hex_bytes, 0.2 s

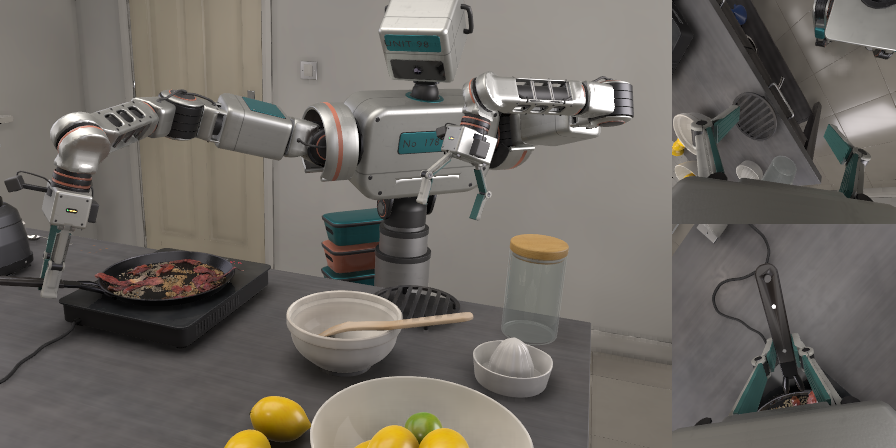R -502 443 1043, -25 96 -15, -52 0 85, 26. L 253 375 1329, -27 94 -22, 87 33 37, 136. Camera 1387, 1 29 96, 100 -2 0

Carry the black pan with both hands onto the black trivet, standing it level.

7DF9797F67788059BAFFF7FC7198BC8D37CB7FB55F
